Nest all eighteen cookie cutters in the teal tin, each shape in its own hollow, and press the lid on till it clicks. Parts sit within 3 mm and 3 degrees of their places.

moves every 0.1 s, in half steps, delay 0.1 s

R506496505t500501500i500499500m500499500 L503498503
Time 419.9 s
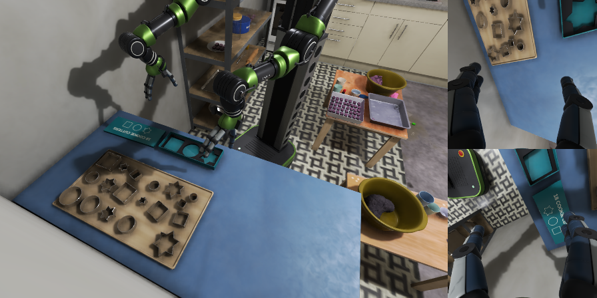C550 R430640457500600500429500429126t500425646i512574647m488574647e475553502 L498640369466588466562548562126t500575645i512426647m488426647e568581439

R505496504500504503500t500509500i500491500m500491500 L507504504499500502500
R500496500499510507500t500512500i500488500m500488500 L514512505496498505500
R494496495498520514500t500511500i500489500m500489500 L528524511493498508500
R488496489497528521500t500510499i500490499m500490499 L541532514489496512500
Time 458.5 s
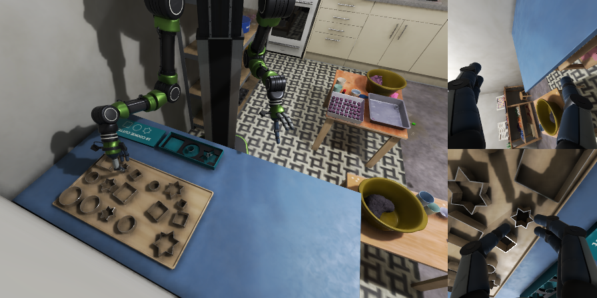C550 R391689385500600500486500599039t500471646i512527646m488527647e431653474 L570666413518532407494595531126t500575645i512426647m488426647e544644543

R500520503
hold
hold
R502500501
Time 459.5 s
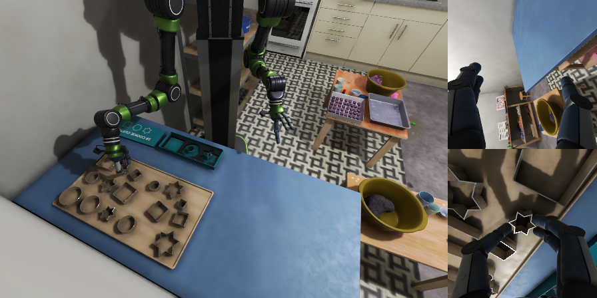C550 R391693385500600500486500599031t500475646i512524646m488523647e432654475 L570666413518532407494595531126t500575645i512426647m488426647e544644543

Rt500504500i500496501
Rt500503500i500495500
Rt500503499i500498499m500498499
Rt500506498i500496498m500496499
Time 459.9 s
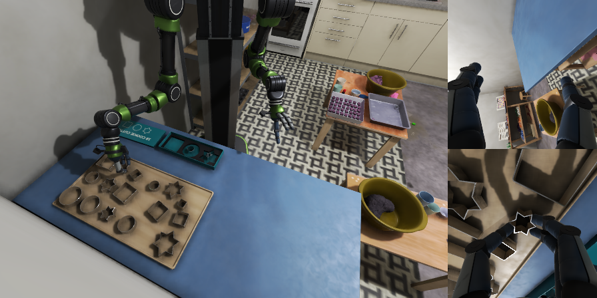C550 R391693385500600500486500599025t500478646i512522647m488519647e432654475 L570666413518532407494595531126t500575645i512426647m488426647e544644543

hold
Rt500507498i500493498m500496499
hold
hold
R500482503
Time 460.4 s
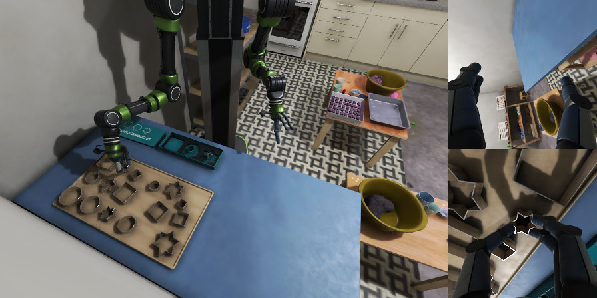C550 R391693385500600500486500599022t500480645i512523647m488517646e432654475 L570666413518532407494595531126t500575645i512426647m488426647e544644543

R505462504500498500500
R520432504500494500500
R543414509500486500500
R581424517500478500500
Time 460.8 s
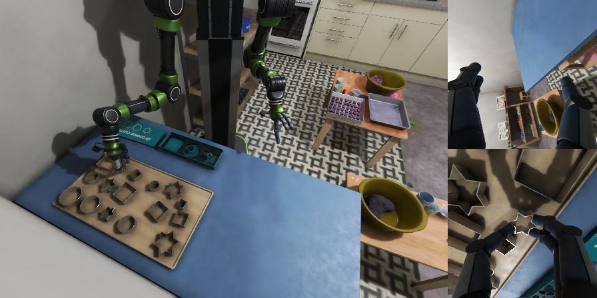C550 R393687385500600500484500599022t500480645i512523647m488517646e432654475 L570666413518532407494595531126t500575645i512426647m488426647e544644543

R612448524500472500500
R635474528501468498500
R645488529501466498500
R647496530501466498500
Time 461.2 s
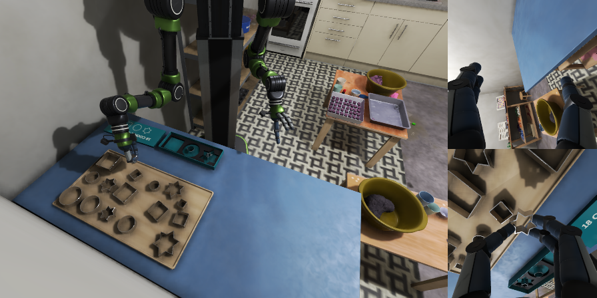C550 R407678388500600500472500596022t500480645i512523647m488517646e436655478 L570666413518532407494595531126t500575645i512426647m488426647e544644543

R647498530498466499500
R647500530498466499500
R648500529500466497500
R648500529501464498500
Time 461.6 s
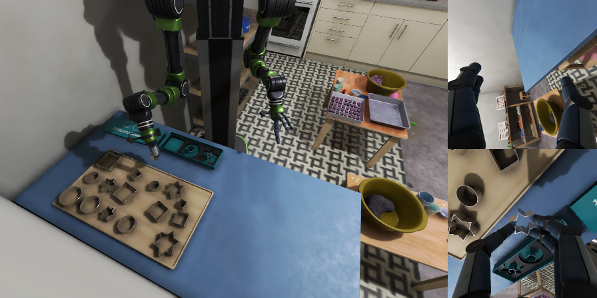C550 R431678394499600500454500589022t500480645i512523647m488517646e441656487 L570666413518532407494595531126t500575645i512426647m488426647e544644543

R648498529501464498500
R647498530501466498500
R647500530500466497500
R648502529500466497500
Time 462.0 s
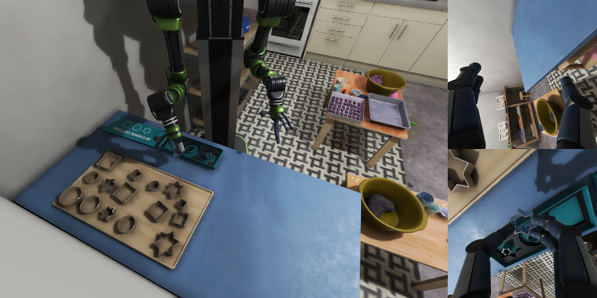C550 R455678399499600500437499578022t500480645i512523647m488517646e443656491 L570666413518532407494595531126t500575645i512426647m488426647e544644543

R644506527500466497500
R628520524500474497500
R603532522500482497500
R568536514500490497500
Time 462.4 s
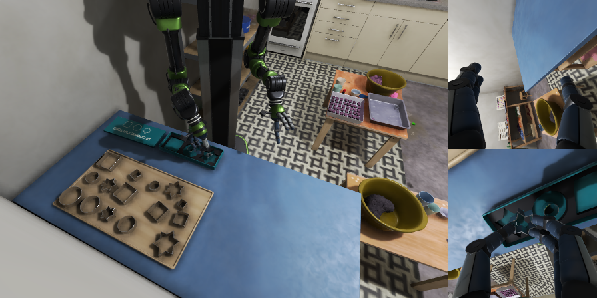C550 R478679404499600500424499565022t500480645i512523647m488517646e443656491 L570666413518532407494595531126t500575645i512426647m488426647e544644543

R536528508
R513518503
hold
hold
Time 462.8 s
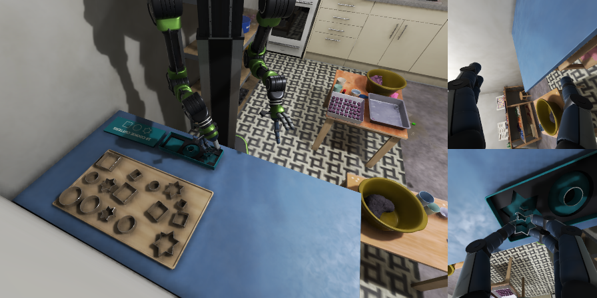C550 R487684405500600500421500561022t500480645i512523647m488517646e443656492 L570666413518532407494595531126t500575645i512426647m488426647e544644543

hold
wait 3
R497500500t500504499i500492498m500497499
hold
hold
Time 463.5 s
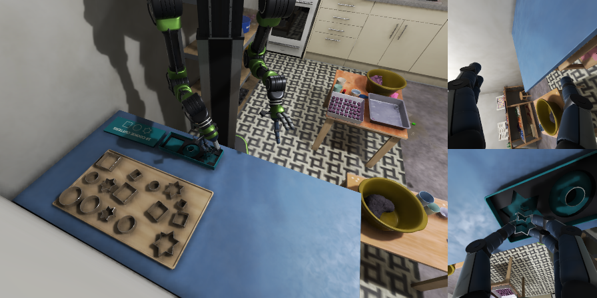C550 R486685405501600500421500561022t500480645i512522647m488517646e443656492 L570666413518532407494595531126t500575645i512426647m488426647e544644543

hold
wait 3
R500508500499498502500
R500516500
R500526500499498502500
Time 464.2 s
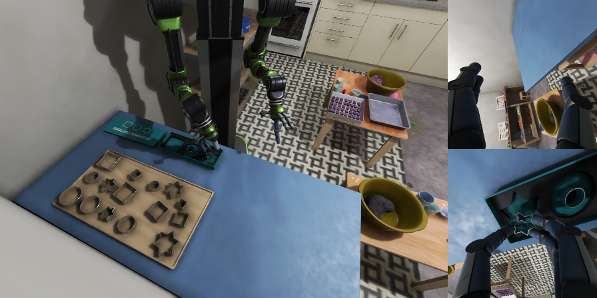C550 R486685405500600500421500561022t500480645i512522647m488516646e443656492 L570666413518532407494595531126t500575645i512426647m488426647e544644543

R500530503
R500532503
R500530503
R499524502
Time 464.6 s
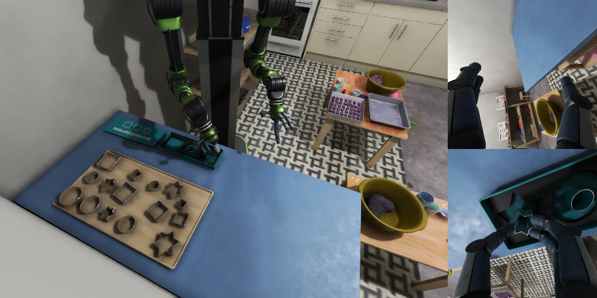C550 R486690405500600500420500561022t500480645i512522647m488516646e443656494 L570666413518532407494595531126t500575645i512426647m488426647e544644543

R500516500
hold
hold
hold
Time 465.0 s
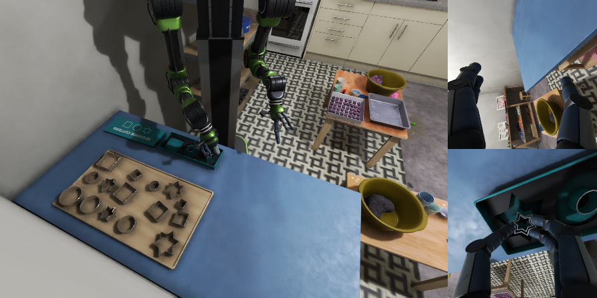C550 R487693405500600500420500560022t500480645i512522647m488516646e443656494 L570666413518532407494595531126t500575645i512426647m488426647e544644543

hold
Rt500503499i500496499m500499499
Rt500499500i500499500m500499500
Rt500498500i500502500m500502500
Rt500497500i500503500m500503500
Rt500497500i500504500m500505500
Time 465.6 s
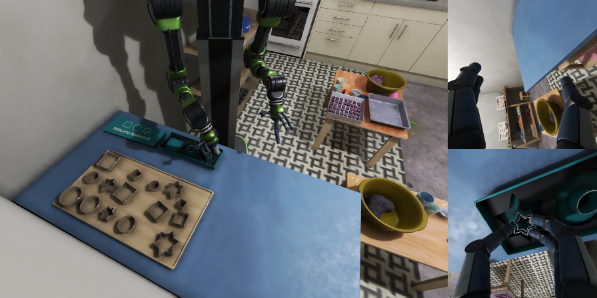C550 R487693405500600499420500560024t500478645i512523647m488517646e443656494 L570666413518532407494595531126t500575645i512426647m488426647e544644543

Rt500494500i500506500m500509501
Ri500503500
Rt500496500m500506501
hold
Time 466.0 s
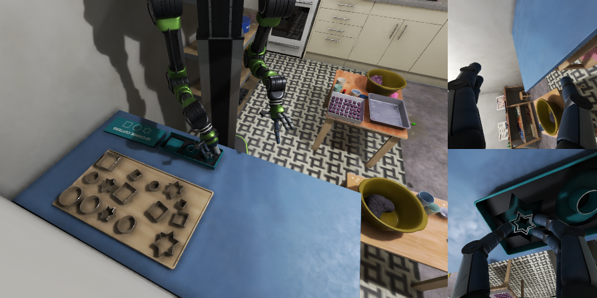C550 R487693405500600499420500560036t500473645i512528647m488524646e443656494 L570666413518532407494595531126t500575645i512426647m488426647e544644543

Rm500502500
R499498502
hold
R499492502
R499484502
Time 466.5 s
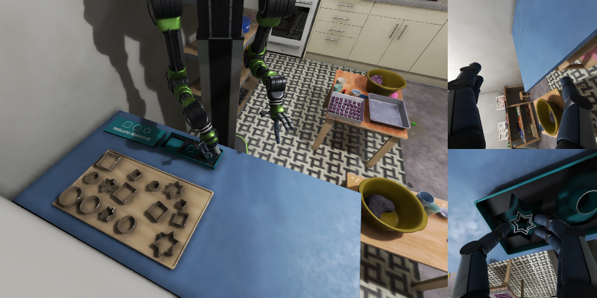C550 R486693405500600499420500560039t500471645i512528647m488527647e443656494 L570666413518532407494595531126t500575645i512426647m488426647e544644543

R499472502
R500462503
R502462501
R502472501
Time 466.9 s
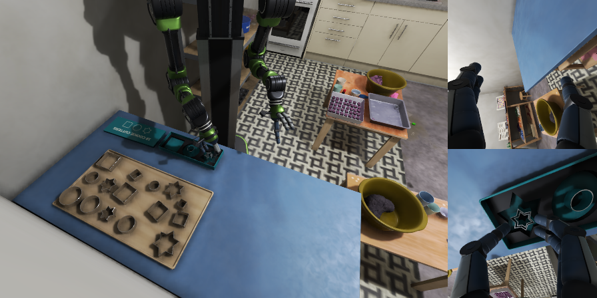C550 R486688405500600499420500561039t500471645i512528647m488528647e443656494 L570666413518532407494595531126t500575645i512426647m488426647e544644543

R500484500
R499492502
hold
hold
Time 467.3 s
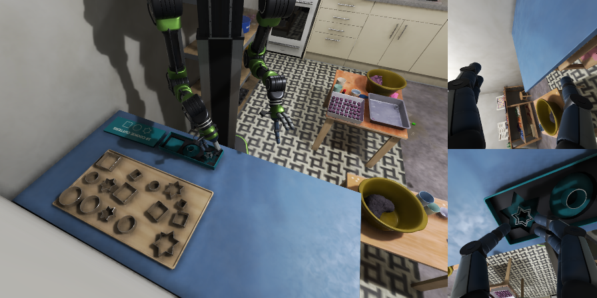C550 R486686405500600499420500560039t500471645i512528647m488528647e443656493 L570666413518532407494595531126t500575645i512426647m488426647e544644543

hold
R498488496
R495476488500498500500
R483466461500496500500
R470464434500494500500
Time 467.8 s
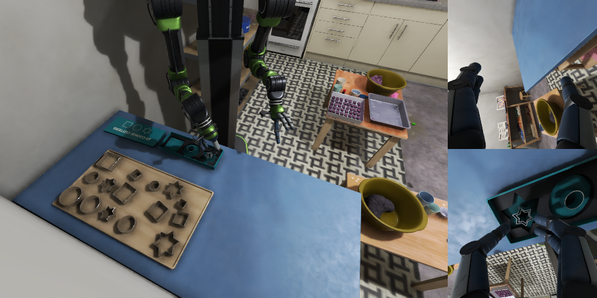C550 R486683404500600499420500560039t500471645i512528647m488528647e444656492 L570666413518532407494595531126t500575645i512426647m488426647e544644543

R460474406500492500500
R453482390500492500500
R450492381500492500500
R448496380500490500500
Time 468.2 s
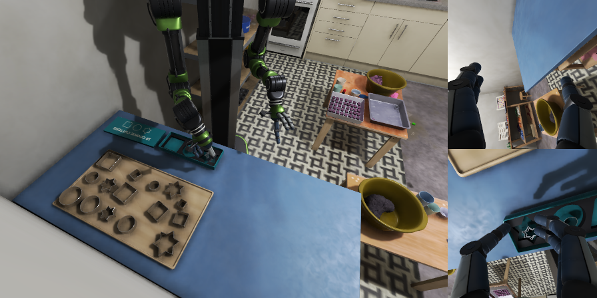C550 R480680389500600500418500557039t500471645i512528647m488528647e447655479 L570666413518532407494595531126t500575645i512426647m488426647e544644543

R448498380500490500500
R448496380498490499500
R448496380497492500500
R447498379497492500500
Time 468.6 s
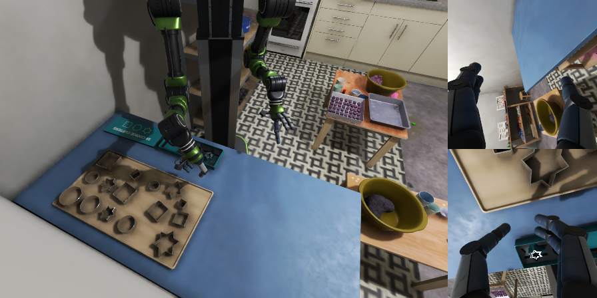C550 R472680368500600500415500552039t500471645i512528647m488528647e447650461 L570666413518532407494595531126t500575645i512426647m488426647e544644543

R448504380499490502500
R450510384500490500500
R459522408
R469532433
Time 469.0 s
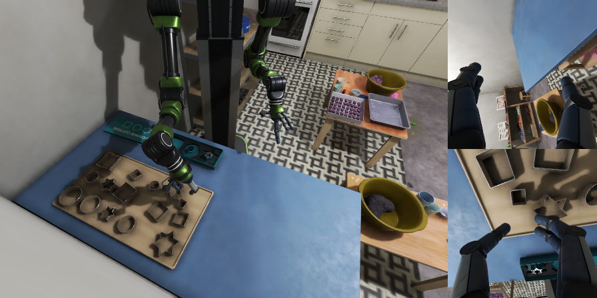C550 R464681346500600501412500547039t500471645i512528647m488528647e445639439 L570666413518532407494595531126t500575645i512426647m488426647e544644543

R482532463
R492524482
R497512495
hold
